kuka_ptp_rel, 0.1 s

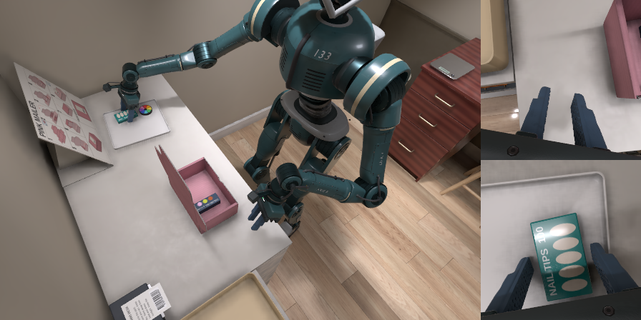R joints 33 36 -3 46 37 -66 -21, 543 -540 20, 33 -3 -94, -5 -100 2, 68. L joints 8 29 -21 121 19 -91 6, 442 217 121, 47 -2 -88, -38 -91 -18, 26. Torso joints 468. Base. Camera 737 460 977, -39 -44 -81, -79 61 5

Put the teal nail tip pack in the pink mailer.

R: PTP_REL {A1 0.29, A2 -0.09, A3 -0.08, A4 -0.43, A5 -0.04, A6 0.12, A7 -0.14}
R: GRIP(28.5)
